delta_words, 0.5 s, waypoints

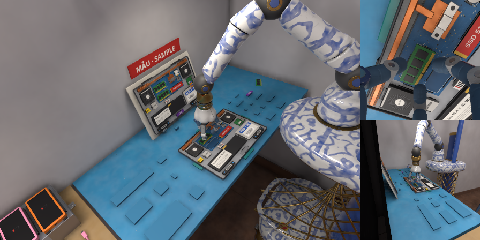R 29 731 714, 0 100 0, 70 0 -72, 36, tips 0 -27 147, 22 13 146, -22 13 146. Base. Camera 775, -8 67 74, 99 12 0

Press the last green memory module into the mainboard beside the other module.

R right 41 up 6 away 53 cw 22 open 13t500494500i506503500m494504500 B500500500
